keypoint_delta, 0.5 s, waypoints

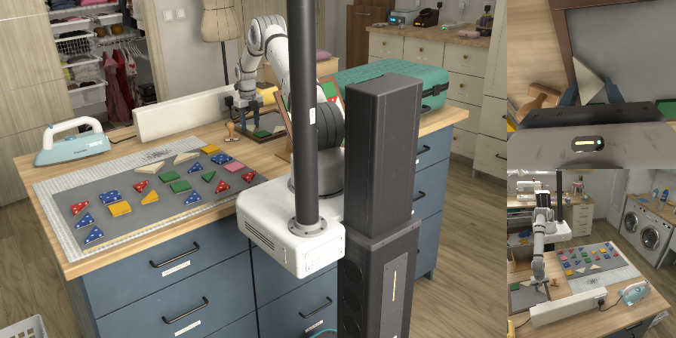R -64 666 1720, 0 100 0, 83 0 55, 49. Base. Camera 683, -3 45 89, 100 8 0

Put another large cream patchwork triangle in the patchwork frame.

R501496500489499493509499506 B500500500
